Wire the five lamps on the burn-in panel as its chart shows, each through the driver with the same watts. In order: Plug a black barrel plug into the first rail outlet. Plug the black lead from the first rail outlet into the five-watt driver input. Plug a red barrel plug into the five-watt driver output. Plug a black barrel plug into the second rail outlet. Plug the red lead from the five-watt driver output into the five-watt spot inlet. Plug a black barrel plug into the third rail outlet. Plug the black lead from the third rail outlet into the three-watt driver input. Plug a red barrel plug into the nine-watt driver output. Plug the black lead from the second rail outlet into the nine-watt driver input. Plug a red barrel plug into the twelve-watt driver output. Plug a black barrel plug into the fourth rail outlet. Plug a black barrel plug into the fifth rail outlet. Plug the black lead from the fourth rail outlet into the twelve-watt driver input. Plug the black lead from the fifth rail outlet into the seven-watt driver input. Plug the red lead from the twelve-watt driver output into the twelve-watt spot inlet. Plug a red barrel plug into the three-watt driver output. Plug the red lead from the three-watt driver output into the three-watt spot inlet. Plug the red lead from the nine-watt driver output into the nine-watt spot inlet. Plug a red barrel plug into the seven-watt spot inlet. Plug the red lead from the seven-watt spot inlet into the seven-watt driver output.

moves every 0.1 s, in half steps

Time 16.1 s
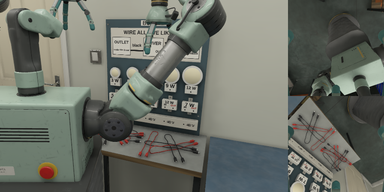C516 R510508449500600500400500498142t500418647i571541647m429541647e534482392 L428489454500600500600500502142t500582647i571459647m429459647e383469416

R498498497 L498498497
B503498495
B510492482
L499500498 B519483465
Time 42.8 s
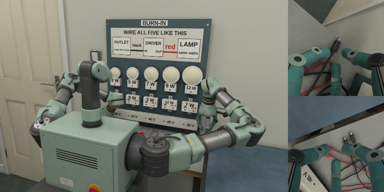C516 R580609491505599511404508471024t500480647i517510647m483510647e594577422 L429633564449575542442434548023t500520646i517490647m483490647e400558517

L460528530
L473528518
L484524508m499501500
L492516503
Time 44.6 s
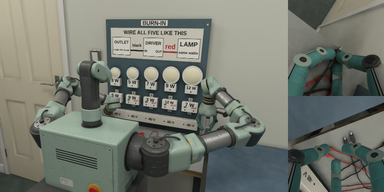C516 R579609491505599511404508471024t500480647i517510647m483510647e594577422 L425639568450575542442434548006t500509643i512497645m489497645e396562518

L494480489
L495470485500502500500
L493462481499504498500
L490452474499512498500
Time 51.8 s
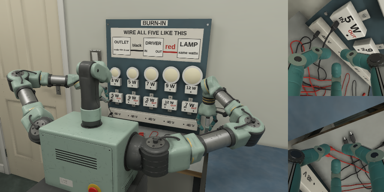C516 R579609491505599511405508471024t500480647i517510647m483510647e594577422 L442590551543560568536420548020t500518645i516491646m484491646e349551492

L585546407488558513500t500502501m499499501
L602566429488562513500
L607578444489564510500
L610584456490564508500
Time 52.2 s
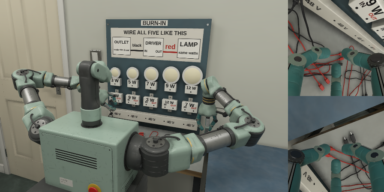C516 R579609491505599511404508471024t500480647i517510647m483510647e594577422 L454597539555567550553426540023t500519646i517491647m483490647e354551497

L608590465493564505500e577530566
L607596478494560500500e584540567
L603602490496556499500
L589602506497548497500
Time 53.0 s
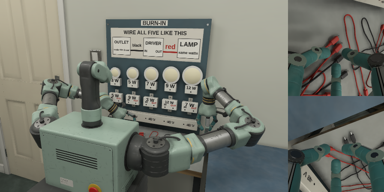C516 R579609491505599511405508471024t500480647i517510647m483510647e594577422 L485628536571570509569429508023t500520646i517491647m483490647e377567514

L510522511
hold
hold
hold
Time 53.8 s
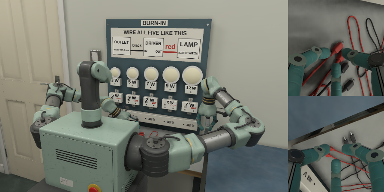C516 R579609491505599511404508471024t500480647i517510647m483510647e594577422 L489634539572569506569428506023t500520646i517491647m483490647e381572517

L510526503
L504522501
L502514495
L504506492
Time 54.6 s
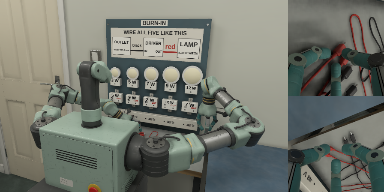C516 R579609491505599511405508471024t500480647i517510647m483510647e594577422 L491638538572569506569428506022t500520646i517491647m484491646e384574518

L528498501m498499501
L525498504m498499501
L518500504
L511500502t500496500i497501500m502501500
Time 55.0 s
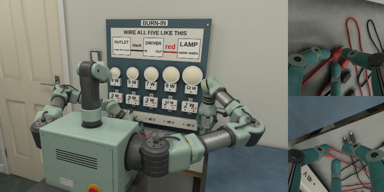C516 R579609491505599511404508471024t500480647i517510647m483510647e594577422 L495638538572569506569428506023t500520646i516490646m483490646e388574519

L506502500t500495500i497502500m503502500
Lt500495500i497502500
L502502499t500496500i497502500m503502500
L500502500i497502500m503502500
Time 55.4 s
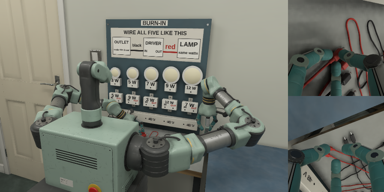C516 R579609491505599511405508471024t500480647i517510647m483510647e594577422 L496638539572569506569428506014t500514646i513493646m486492646e389574519

L499502498t500499499i498501499m501501499
L499502498t500492496i490505495m510505495
Lt500486493i483509490m517509490
Li483509490m517509490
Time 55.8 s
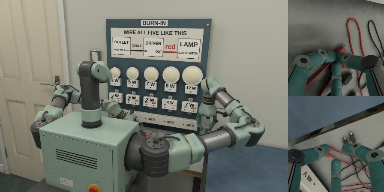C516 R579609491505599511405508471024t500480647i517510647m483510647e594577422 L496639539572569506569428506001t500507644i508496644m491496644e389575519

Lt500495498i491504495m509504495
Lt500500501i497501499m504501499
Li498500500m503500500
hold
Lt500499500
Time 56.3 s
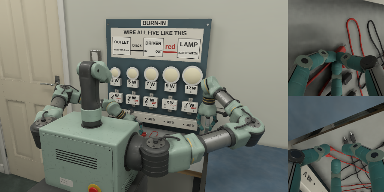C516 R579609491505599511405508471024t500480647i517510647m483510647e594577422 L496638539572569506569428506000t500507644i507497644m491496645e389575519

Li497501499m504501499
L499500498i497500499
L499498498t500504501i502498500m500498500
L499494498t500510502i507495502m494495501
L499490498t500512502i510493502m492494502e502492499
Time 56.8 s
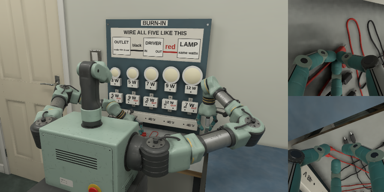C516 R579609491505599511404508471024t500480647i517510647m483510647e594577422 L496638539572569506569428506002t500509645i508497644m491496645e389575519

L499484498t500509501m491494502
L497478497m493495502
L497476497m495496501
L497482497m499499500
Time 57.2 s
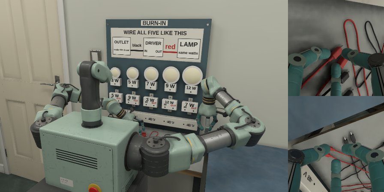C516 R579609491505599511405508471024t500480647i517510647m483510647e594577422 L496636539572569506569428506025t500520646i517490646m481489647e388572519

Lm501501500
hold
hold
L505500502500504500500
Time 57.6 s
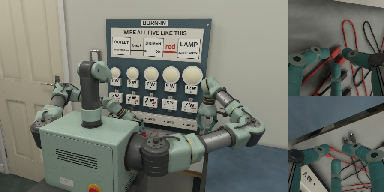C516 R579609491505599511404508471024t500480647i517510647m483510647e594577422 L496635539572569506569428506024t500520646i517490646m482490647e388572519

L513504506500508500500
L517510506500510500500
L516514503502510499500
L514512497
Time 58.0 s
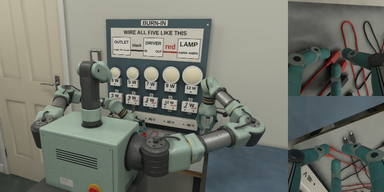C516 R579609491505599511404508471024t500480647i517510647m483510647e594577422 L498637540572570503569428503024t500520646i517490646m483490647e390575519

L511510494
L506504494500502500500
hold
hold
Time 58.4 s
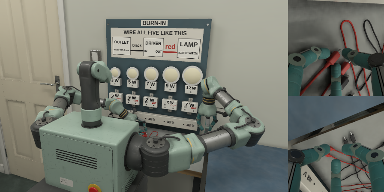C516 R579609491505599511405508471024t500480647i517510647m483510647e594577422 L499638539572570502570428501023t500520646i517490646m483490647e392576520

Lt500496500i497502500m504502500
L501502497t500495500i496502500
L501504497i496502500m504502500
Lt500496500i496502500m503502500
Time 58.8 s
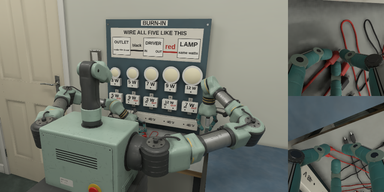C516 R579609491505599511404508471024t500480647i517510647m483510647e594577422 L500638539572570502570428501014t500515646i514493646m487493647e392577520

L499502498t500499499i498501499m502501499
L499502496t500493497i490505495m510505495
Lt500487493i482509489m518509488
Lt500484490i477512484m523512483
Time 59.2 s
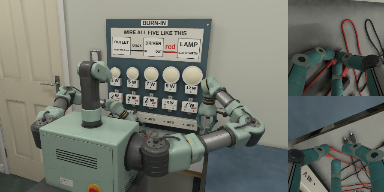C516 R579609491505599511404508471024t500480647i517510647m483510647e594577422 L500639539572570502570428501006t500508643i512496645m489496645e392577520

Lt500488493m523510484
L497498499t500490494i477509485
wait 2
Li477508485
L496492495
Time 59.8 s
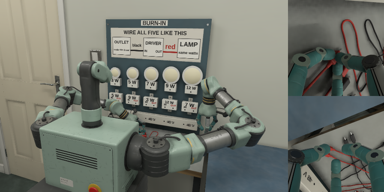C516 R579609491505599511405508471024t500480647i517510647m483510647e594577422 L500639539572569502569428501004t500507642i512497645m489497644e392577520

L496482489
L494472483t500491495m523508485
L492464479502498499500i476508485
L491456476500494500500m524508485
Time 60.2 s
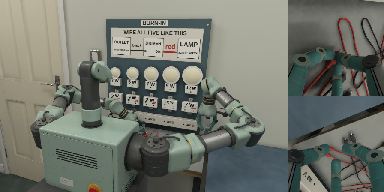C516 R579609491505599511405508471024t500480647i517510647m483510647e594577422 L499636537572570502570428502004t500507642i512497645m489497644e391574519

L487448471501490502500
L483438466499484504500
L476432464499478504500i476507484m524508484e491412476
L468426465499472504500t500492495
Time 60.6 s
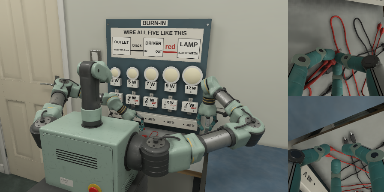C516 R579609491505599511404508471024t500480647i517510647m483510647e594577422 L497627533570571507570429507004t500506642i512496645m489497645e389564517

L459424468499468504500
L442420476499460504500
L424418485499450504500m525507484
L404422499501440504500i475507484
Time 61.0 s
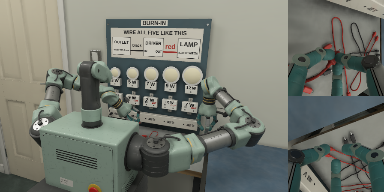C516 R579609491505599511404508471024t500480647i517510647m483510647e594577422 L489615530566572521569431521004t500506642i512496645m489497645e383551511

L389430511503432501500t500493496
L380440527506428498500
L376450541507426495500e436474457
L380458556509428495500e444482463
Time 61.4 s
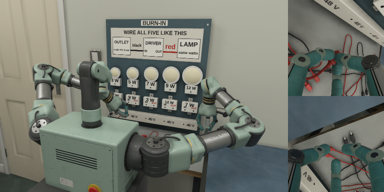C516 R579609491505599511404508471024t500480647i517510647m483510647e594577422 L471605533554571545557430543004t500506642i512496645m489496645e372544503

L385464570510430492500m525507483e455488470
L404468586511436490500e472498482
L429474603513442489500m526507483
L458480607511452490500t500494497i474507483
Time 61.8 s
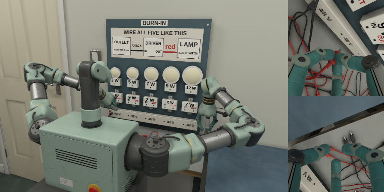C516 R579609491505599511404508471024t500480647i517510647m483510647e594577422 L455600547537566565535425556004t500506642i512496645m489496645e365543499

L488488600510464492500
L506492585507476495500
L515496569505486496500
L513496548504492499500e535502519
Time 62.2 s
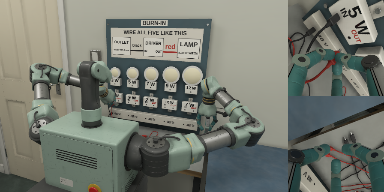C516 R579609491505599511405508471024t500480647i517510647m483510647e594577422 L454599562528562573523422558004t500506642i512496645m489496645e370545503

L508496527
Lm527507482
Lt500495497
hold
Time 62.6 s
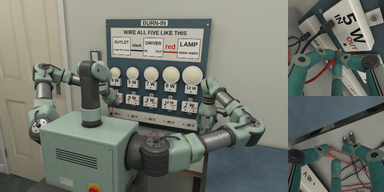C516 R579609491505599511405508471024t500480647i517510647m483510647e594577422 L455599565527561574522421557004t500506642i512496645m489496645e373544504

hold
L499498498
Lt500495498i473506483
hold
Lm527506483
Li474506483m526506483
L501496502t500496498
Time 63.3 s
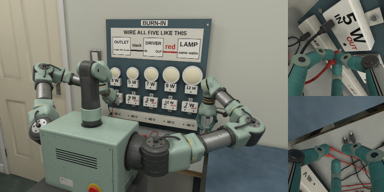C516 R579609491505599511404508471024t500480647i517510647m483510647e594577422 L455599566527561574522421557004t500506643i512496645m489496645e373544504

L503496509496502499500m527506482
L505496515
L507496519496502501500
L505496519498502501500
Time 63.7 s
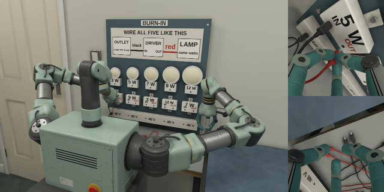C516 R579609491505599511405508471024t500480647i517510647m483510647e594577422 L456599568527563573522422559004t500506643i512496645m489496645e374545505

L506496517
L503496514t500497498
L503498508
Lm527506483
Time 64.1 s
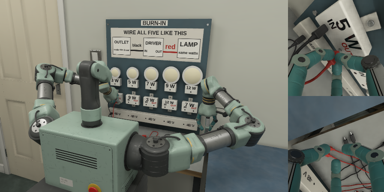C516 R579609491505599511405508471024t500480647i517510647m483510647e594577422 L456599570528563573523422559004t500506642i512495645m489496645e375545505

hold
Lt500498499
hold
hold
L500498506m527506482
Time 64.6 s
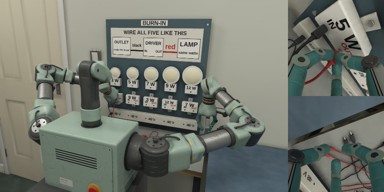C516 R579609491505599511405508471024t500480647i517510647m483510647e594577422 L457599570528563572523422559004t500506642i512495645m489496645e375545505

L502500512t500496498i469509478m531509477
L504500516i469509477m532509476
L504500518i470508479m530508478
L504500518
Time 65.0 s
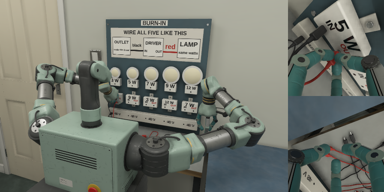C516 R579609491505599511405508471024t500480647i517510647m483510647e594577422 L457599571528563572523423559004t500506642i512495644m489495645e376545506

L505500519
hold
Lt500498499
Lt500489493i475514483m525514482
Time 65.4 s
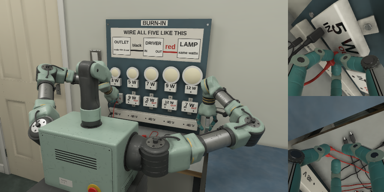C516 R579609491505599511405508471024t500480647i517510647m483510647e594577422 L457598572528563572523423559004t500505641i512494644m490495644e376546506

hold
Li475513482m525513482
hold
hold
L501500504t500493496i483509490m517509489
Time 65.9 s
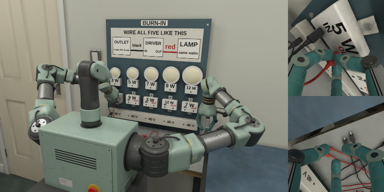C516 R579609491505599511405508471024t500480647i517510647m483510647e594577422 L457598572528563572523423559003t500504641i512495644m489495644e376546506

L500498500500500500500t500499499i495502498m504502498
L499498496t500501500i501500500m499500500
L497496492t500503500i502499500m498499500
L493488481t500504501i502498500m498498500
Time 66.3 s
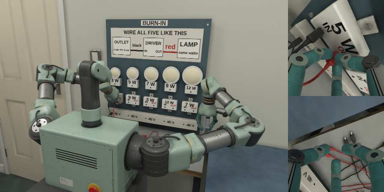C516 R579609491505599511404508471024t500480647i517510647m483510647e594577422 L457598572528563572523423559008t500506641i515494645m487495645e376545506

L488478466
L480466452498504501500e476476475
L476458439496508501500
L474448422494520506500t500504501m499499500
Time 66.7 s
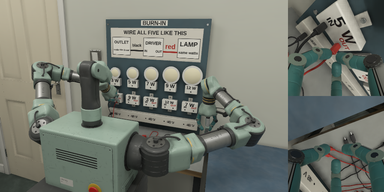C516 R579609491505599511405508471024t500480647i517510647m483510647e594577422 L455594565529564571525423559011t500509642i515492645m486493645e372542503

L474444405491534510500t500507503i501499501m498498501
L485452388488550513500t500508503i501498501m497498501
L499468379484562514500t500507503i501498501m498498501
L523498383484570514500m498498501
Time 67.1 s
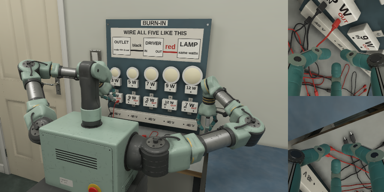C516 R579609491505599511404508471024t500480647i517510647m483510647e594577422 L453587547541571558545429555020t500518645i516491646m484491646e362540495

L547528396486576514500i501499501e489518506
L565556417489580510500t500501501e513530529
L575572437489582506500
L577580453492578501500t500501500
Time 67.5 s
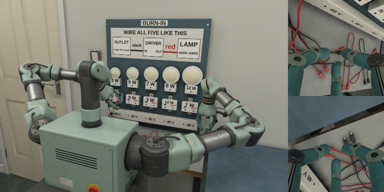C516 R579609491505599511404508471024t500480647i517510647m483510647e594577422 L462594534554576535566435538023t500519647i517490647m483490646e361543497

L574582464493576498500
L570584470495570493500
L566586476497566491500
L562588482498560488500
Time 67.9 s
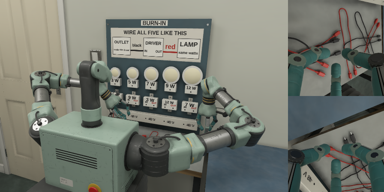C516 R579609491505599511405508471024t500480647i517510647m483510647e594577422 L475609528565576506575435509023t500520646i517490647m483490646e367554506

L558590490500556487500
L554592495500550487500
L548592502500544487500
L537584508500534489500
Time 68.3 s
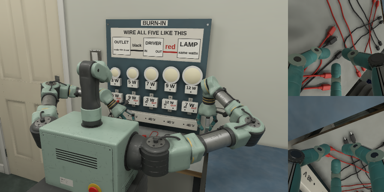C516 R579609491505599511405508471024t500480647i517510647m483510647e594577422 L483624527569572487571430489023t500520646i517490647m483490646e375569514

L527570509501526491500
L517546506
hold
hold
